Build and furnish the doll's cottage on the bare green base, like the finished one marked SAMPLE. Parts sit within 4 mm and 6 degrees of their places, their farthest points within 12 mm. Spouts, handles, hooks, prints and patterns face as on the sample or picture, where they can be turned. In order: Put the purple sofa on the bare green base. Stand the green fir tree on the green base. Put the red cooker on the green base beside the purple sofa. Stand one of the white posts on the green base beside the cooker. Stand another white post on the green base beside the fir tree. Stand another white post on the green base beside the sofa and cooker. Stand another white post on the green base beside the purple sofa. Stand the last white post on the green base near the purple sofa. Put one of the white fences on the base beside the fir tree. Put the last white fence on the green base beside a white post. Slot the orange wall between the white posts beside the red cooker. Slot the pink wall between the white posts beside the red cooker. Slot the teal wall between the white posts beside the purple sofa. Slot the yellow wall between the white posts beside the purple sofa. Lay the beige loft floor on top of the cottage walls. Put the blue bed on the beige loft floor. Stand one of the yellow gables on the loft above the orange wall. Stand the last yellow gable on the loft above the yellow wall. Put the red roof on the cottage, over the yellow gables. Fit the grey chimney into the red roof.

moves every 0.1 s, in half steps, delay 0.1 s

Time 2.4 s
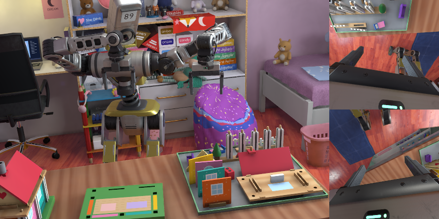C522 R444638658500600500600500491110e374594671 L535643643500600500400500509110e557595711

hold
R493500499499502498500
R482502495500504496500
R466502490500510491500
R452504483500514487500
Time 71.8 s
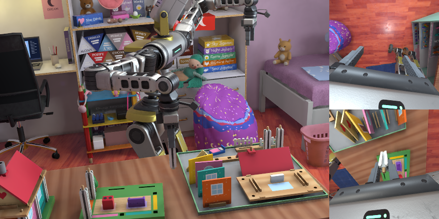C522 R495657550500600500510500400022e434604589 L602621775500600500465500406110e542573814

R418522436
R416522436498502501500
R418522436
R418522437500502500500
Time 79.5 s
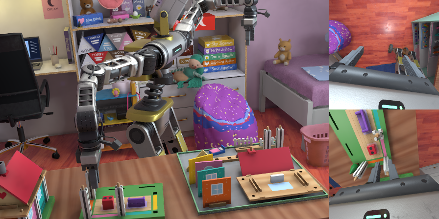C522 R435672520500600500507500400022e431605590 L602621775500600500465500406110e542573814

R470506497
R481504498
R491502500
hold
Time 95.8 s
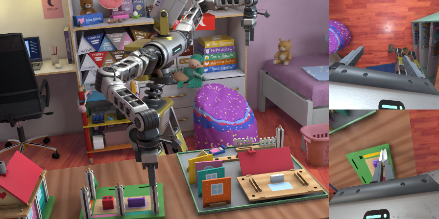C522 R484674523501600499506499400008e446606582 L602622776500600500465500406110e542573815

R503538501
hold
R503536501
R503520501
R503502501503498501514
R500496500
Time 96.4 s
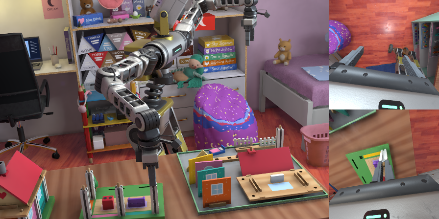C522 R484674523500600500506500400020e446606583 L602622775500600500465500406110e542573814

R500492500
R501476502
R504460503500500500516
R518448514
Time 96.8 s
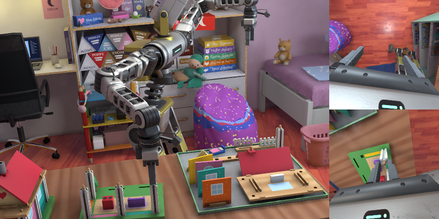C522 R484669523500600500507500400038e445605583 L602621775500600500465500406110e542573814

R536446529
R559466547
R576490561
R586500567500498500500
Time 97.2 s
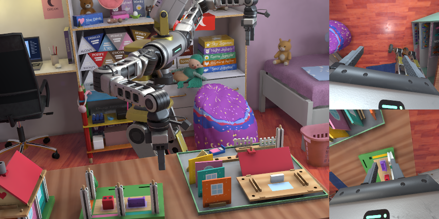C522 R496662532500600500506500400038e445605583 L602621775500600500465500406110e542573814

R587502569
R584502568
R586502567502498499500
R586500567
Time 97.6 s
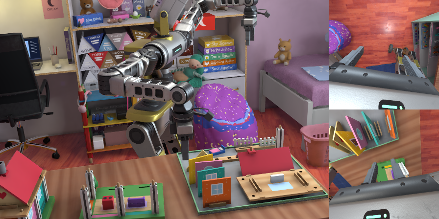C522 R515662547500600500508500400038e451608581 L602621775500600500465500406110e542573814

R587500569
R584500568
R586500567500498500500e564518489
R586500567
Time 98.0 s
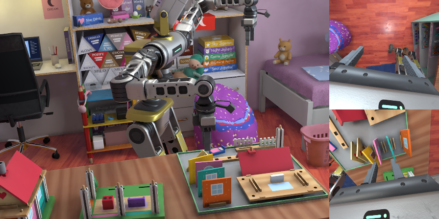C522 R534662562500600500509500400038e463613578 L602621775500600500465500406110e542573814

R586500567
R584502568
R586502567500498500500
R586500567
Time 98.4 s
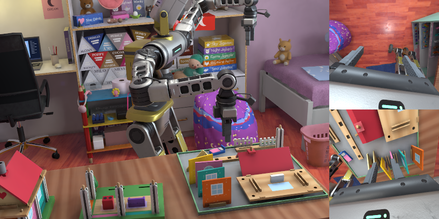C522 R552662577500600500509500400038e481617578 L602621775500600500465500406110e542573814

R584500568
R584500568
R586500567
R586500567500498500500
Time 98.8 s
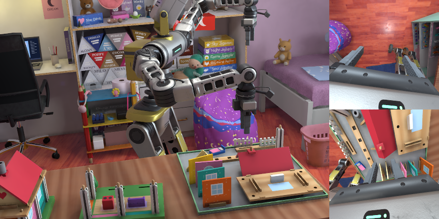C522 R571662591500600500510500400038e501619584 L602622775500600500465500406110e542573814

R586500567
R584502568499498498500
R584500568
R582500564
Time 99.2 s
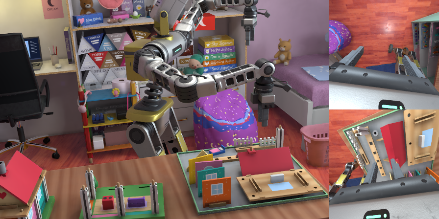C522 R590662606500600500511500401038e520619595 L602622775500600500465500406110e542573814

R579502562
R569510555500498500500
R557518544
R535526527
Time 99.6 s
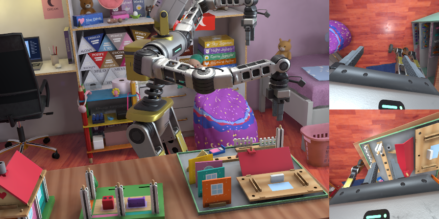C522 R605664618499600500512500401038e534617610 L602622775500600500465500406110e542573814

R517528512
R506522504
hold
R500504500
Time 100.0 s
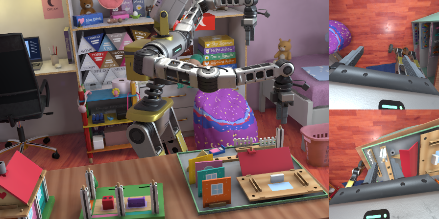C522 R607668620500600500512500401038e536618613 L602622775500600500465500406110e542573814

hold
hold
hold
R496508502
R495518503502502499500
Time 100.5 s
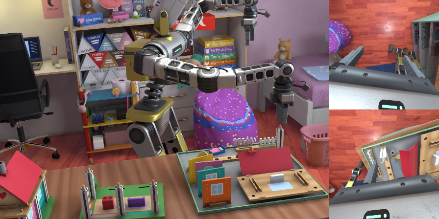C522 R607668620500600500512500401038e536619613 L602622775500600500465500406110e542573814

R496530500
R497540499
R500546500
R501542502
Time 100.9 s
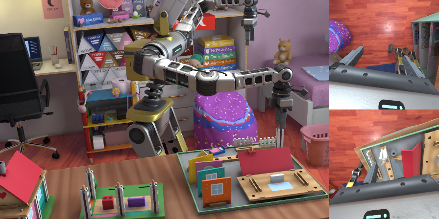C522 R606676620500600500511500401038e535623613 L602622775500600500465500406110e542573814

R501532502
R500520500
R500510500
hold
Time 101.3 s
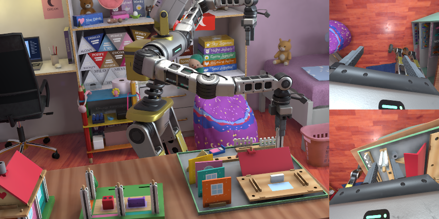C522 R607682620500600500511500401038e535625613 L602622775500600500465500406110e542573814

hold
R500500500500500500463
hold
hold
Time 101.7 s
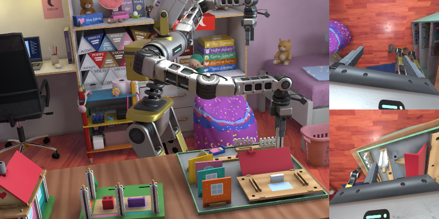C522 R607682620500600500511500401022e535625613 L602622775500600500465500406110e542573814

hold
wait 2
R500484500
R497466499
R488450493
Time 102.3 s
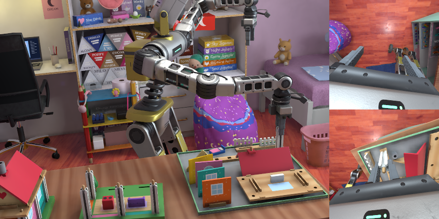C522 R606679620500600500511500401022e535623613 L602622775500600500465500406110e542573814

R474442484
R450450471
R427464460
R415470453
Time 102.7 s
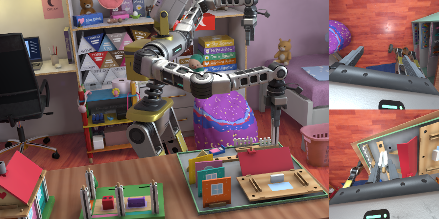C522 R596668614501600500511500401022e525621600 L602622775500600500465500406110e542573814

R411472450500502500500
R408474449
R408474449
R408474449
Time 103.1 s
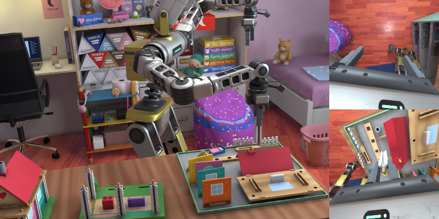C522 R577662603501600500510500401022e507620587 L602622775500600500465500406110e542573814

R408476449501502502500
R408478449
R408480449
R408480449
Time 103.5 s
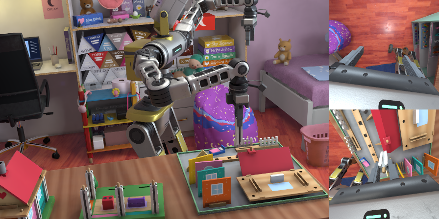C522 R557657592501600500509500400022e487617579 L602622775500600500465500406110e542573814

R410480448
R409482446501502502500
R408486447
R408494449
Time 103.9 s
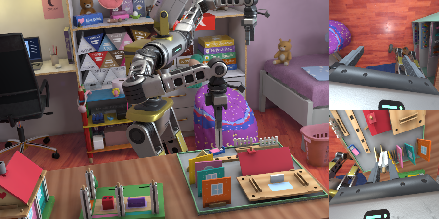C522 R536653581501600500509500400022e465612578 L602622775500600500465500406110e542573814

R408498449
R408500447500502500500
R408502447
R408514449
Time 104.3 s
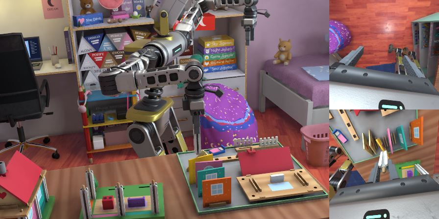C522 R516653569501600500508500400022e445605583 L602622775500600500465500406110e542573814

R411526450e430478534
R414536451e442484532
R416542452500502500500e451478533
R419544453e464482526
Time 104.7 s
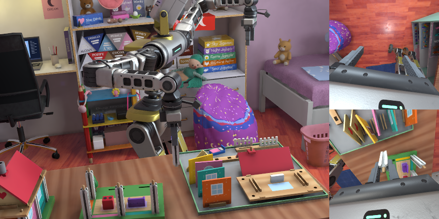C522 R497661559501600501507501400022e432600590 L602622775500600500465500406110e542573814

R425542456
R439544465
R455548475
R475542485
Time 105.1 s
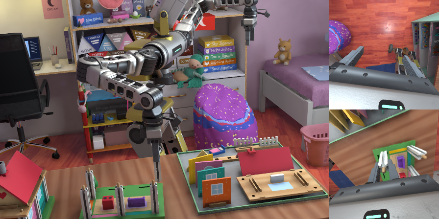C522 R483671551501600501507501400022e428598594 L602621775500600500465500406110e542573814

R488534493
R496520497
R500510500
hold
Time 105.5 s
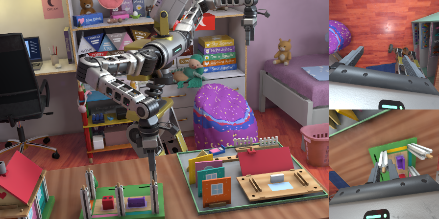C522 R482676550501600500507500400022e428598593 L602622775500600500465500406110e542573814

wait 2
R500502500500502500500
R502506499
R502512499
R499516498
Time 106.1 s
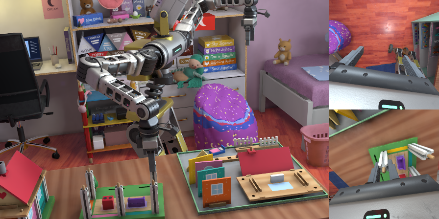C522 R482676550501600500506500400022e429598593 L602622775500600500465500406110e542573814

R499518498
R500518500
R501524502
R501532502
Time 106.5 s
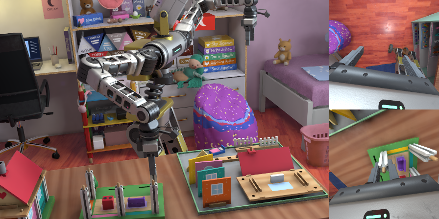C522 R482679550501600500506500400022e430598592 L602622776500600500465500406110e542573814

hold
R498524501
hold
hold
R498510501
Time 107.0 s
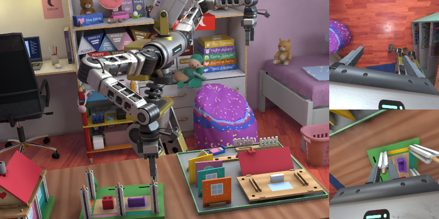C522 R482680550501600500506499400023e430598592 L602622776500600500465500406110e542573814

R498502501502500504510
R498500501502500504507
hold
hold
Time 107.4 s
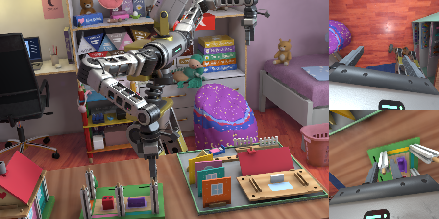C522 R482681550500600500506500400030e430599592 L602622775500600500465500406110e542573814

R500498500
R500488500
R500476500
R500468500
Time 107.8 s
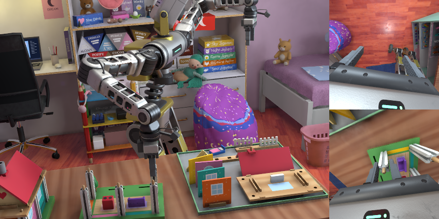C522 R482679550499600500506500400030e429598592 L602621775500600500465500406110e542573814

R500468500
R500476500e490502507
R500486500
R500494500
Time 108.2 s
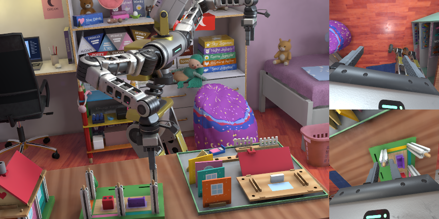C522 R482673550500600500506500400030e428598593 L602622775500600500465500406110e542573814

hold
hold
R500500500499500498471
hold
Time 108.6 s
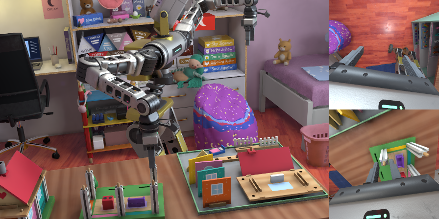C522 R482672550500600500506500400028e428598594 L602622775500600500465500406110e542573814

hold
hold
R501504502
R500512500
R500524500
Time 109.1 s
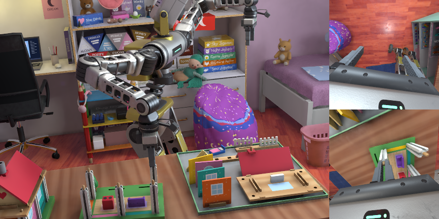C522 R482672550501600500506500400007e428598594 L602622775500600500465500406110e542573814

R500532500
R500536500
R500542500503498501500
R500544500
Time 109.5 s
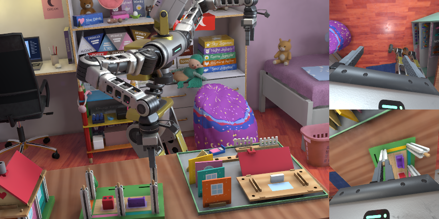C522 R482674550500600499506499400008e429598593 L602622776500600500465500406110e542573815

R498540501
hold
hold
hold
R500520500
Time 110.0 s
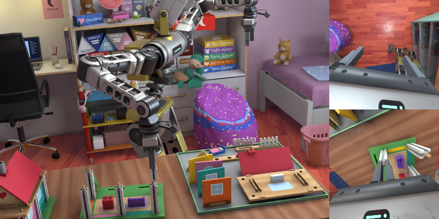C522 R482674550501600499506499400008e429598593 L602622776500600500465500406110e542573814

R500504500503500501514
R501498502
R501492502
R500476500
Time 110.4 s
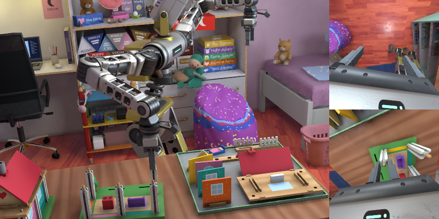C522 R482674550500600500506500400022e428598593 L602622775500600500465500406110e542573814

R501462502
R516452514
R534454533e496504502
R553478550500500500497
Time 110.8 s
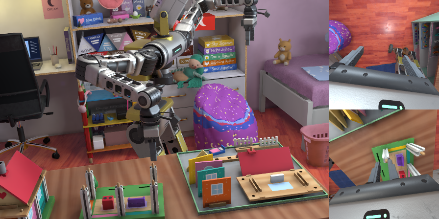C522 R486664554500600500506500400022e427597594 L602621775500600500465500406110e542573814

R569504564
R574518571
R574518571500502500500
R575518572
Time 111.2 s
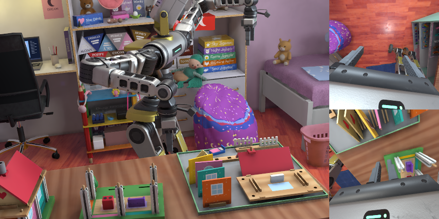C522 R501666568500600500505500400019e433599589 L602621775500600500465500406110e542573814

R575518572
R574518571
R574518571
R574518571500502500500
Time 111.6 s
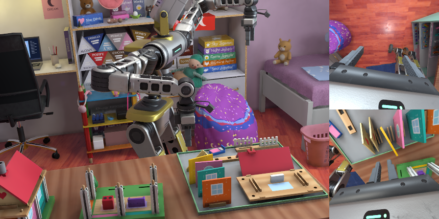C522 R515670582500600500505500400019e442604584 L602621775500600500465500406110e542573814

R574518571
R574518571
R574518571e591536487
R574518571e595534494
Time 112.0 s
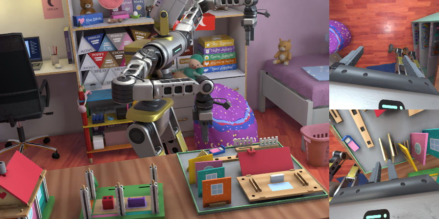C522 R534674599500600500504500400019e465615578 L602621775500600500465500406110e542573814

R574516571500502500500
R573518571
R575518572
R575518572
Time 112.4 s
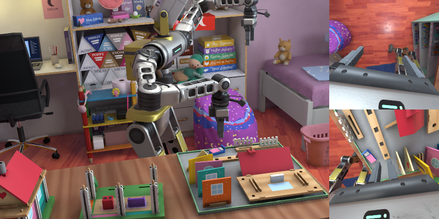C522 R550678615499600500503500400019e487623580 L602621775500600500465500406110e542573814

R574518571
R571518568
R569518564501502497500
R558524556
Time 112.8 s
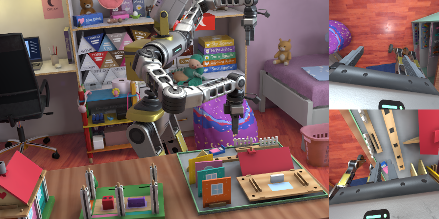C522 R566682630499600500503500400019e507629589 L602622775500600500465500406110e542573814

R546530544
R528534526
R514530511
R504520505500500500500
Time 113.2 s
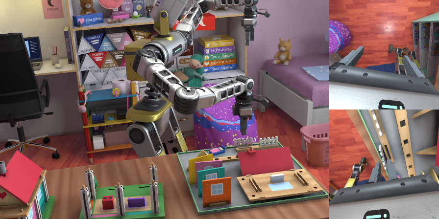C522 R573688636500600500502500400019e514632595 L602622775500600500465500406110e542573814

R501510502
hold
hold
hold
R499508503
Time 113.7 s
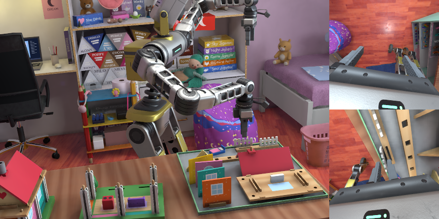C522 R573690636500600500502500400019e514633595 L602622775500600500465500406110e542573814

R497516504
R496528502
R498534501
R500530500
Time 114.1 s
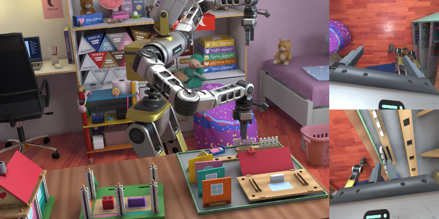C522 R573694637500600500502500400019e514635596 L602622775500600500465500406110e542573814

R500518500
R500508500499500498500
hold
hold
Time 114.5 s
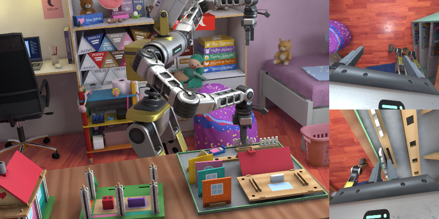C522 R573698637500600500502500400019e514636596 L602622775500600500465500406110e542573814

R500500500500500500481
hold
hold
hold
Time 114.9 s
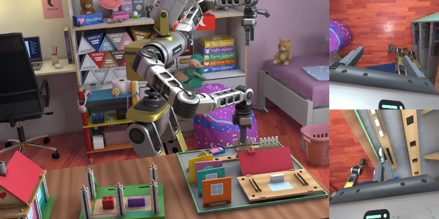C522 R573698637501600500502500400005e514636596 L602622775500600500465500406110e542573814

hold
hold
R500484500
R497466499
R489452492
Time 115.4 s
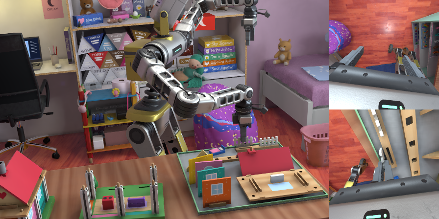C522 R573694637501600500502500400005e513635595 L602622775500600500465500406110e542573814

R476446483
R452456465
R429472450
R417482443501498502500
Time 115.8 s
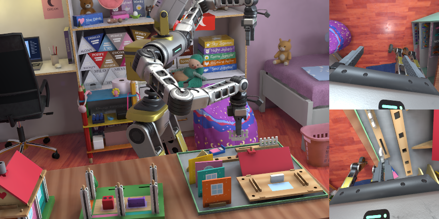C522 R563685630501600500502500400005e504630588 L602622775500600500465500406110e542573814

R414484442
R414484442
R412484443
R411486441
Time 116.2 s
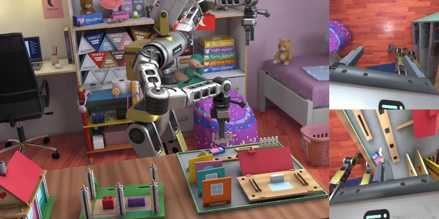C522 R544681617501600500503500400005e482624579 L602622775500600500465500406110e542573814

R412486443
R412484443
R410486444500498500500
R412486443
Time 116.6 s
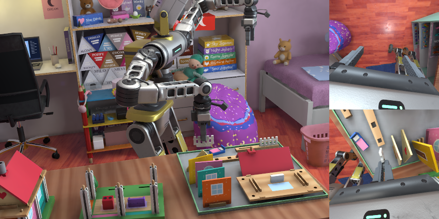C522 R524678605501600500504500400005e457612579 L602622775500600500465500406110e542573814

R410490444
R410496444e407444541
R408504444e415450548
R410508444e421454552
